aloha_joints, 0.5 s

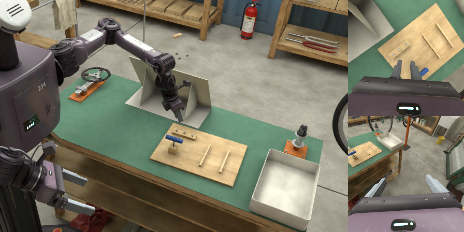R joints 6 81 27 140 -67 4 -85, 450 -210 1261, 67 45 -59, 67 -72 20, 110. L joints 102 93 -113 106 -67 -20 -32, 427 519 996, 27 22 -94, 73 -68 5, 23. Torso joints 824. Base. Camera 844 -701 1992, -27 75 -61, 92 39 7
[1.788, 1.618, -1.977, 1.846, -1.162, -0.342, -0.558, 0.21, 0.111, 1.410, 0.472, 2.437, -1.169, 0.067, -1.484, 1.00, 0.824, 0.000, 0.000, 0.000]

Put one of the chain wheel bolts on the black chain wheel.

[1.686, 1.518, -1.997, 1.543, -1.152, -0.085, -0.019, 0.21, 0.110, 1.412, 0.469, 2.434, -1.166, 0.067, -1.485, 1.00, 0.824, 0.000, 0.000, 0.000]
